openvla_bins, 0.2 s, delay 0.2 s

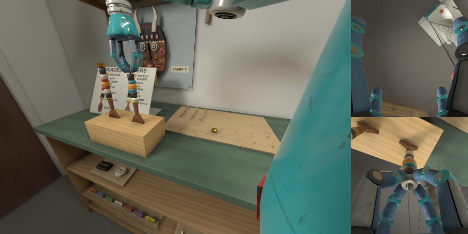R -144 -153 367, 1 90 44, 72 30 -62, 16, tips 0 -15 123, 15 0 123, 0 15 123, -15 0 123. L -390 -171 -41, 0 90 44, 66 -33 67, 126, tips 0 73 123, 73 0 123, 0 -73 123, -73 0 123. Base. Head -49 26. Camera 1102, 0 -90 -44

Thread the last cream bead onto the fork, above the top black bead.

135 110 121 128 128 128 73 128 120 128 136 128 128 128 136 128 120 128 128 128 128 128 128 128 128 255 128 128 128 128 128 128 128 128 128 128 128 128 128 128 128 128 128
